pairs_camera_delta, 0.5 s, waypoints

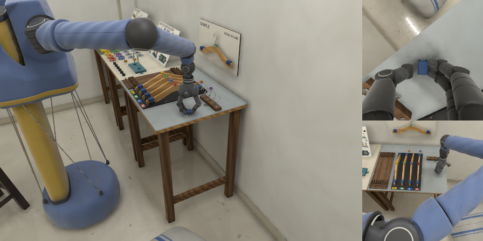R 46 -59 1583, 4 84 54, -97 -10 22, 18, tips 0 -21 176, 15 20 178, -15 20 178. Base. Camera 1651, -4 -84 -54

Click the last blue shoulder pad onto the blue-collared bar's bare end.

position x=+5 y=-60 z=+18 rotation rx=+1.0 ry=+5.9 rz=+3.6 grip=-15 thumb thumb_x=+0 thumb_y=+18 thumb_z=-8 index index_x=+0 index_y=-14 index_z=-5 middle middle_x=+0 middle_y=-15 middle_z=-5 | base forward=+0 left=+1 turn_left=+0.0
